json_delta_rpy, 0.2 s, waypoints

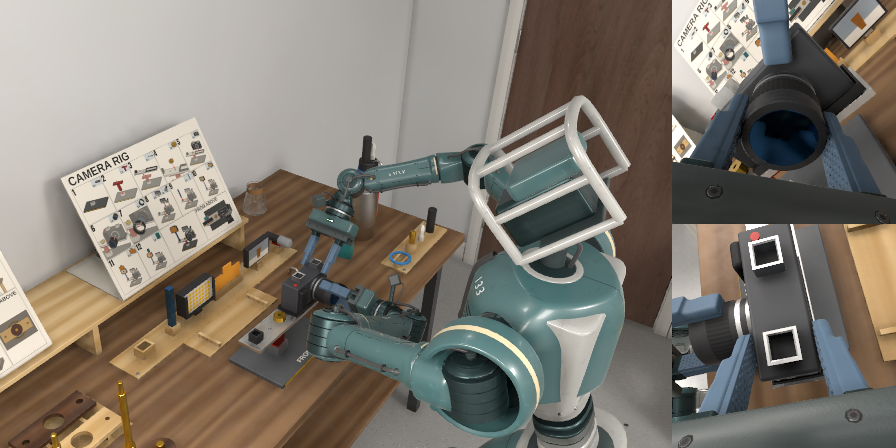R 564 -121 167, 0 68 -74, 100 1 1, 45. L 507 -90 132, 100 2 0, 2 -47 -88, 54. Base. Camera -154 1004 1120, 43 -73 -53, -84 -54 5

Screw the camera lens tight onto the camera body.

{"right": {"position": {"x": -0.5, "y": 0.8, "z": 0.6}, "rotation": {"roll": -0.1, "pitch": 0.1, "yaw": 0.0}, "grip": 0.25}, "left": {"position": {"x": 0.9, "y": 1.1, "z": 0.1}, "rotation": {"roll": 1.3, "pitch": 0.0, "yaw": -0.2}, "grip": 0.46}, "base": {"forward": 0.1, "left": -0.1, "turn_left": 0.0}}
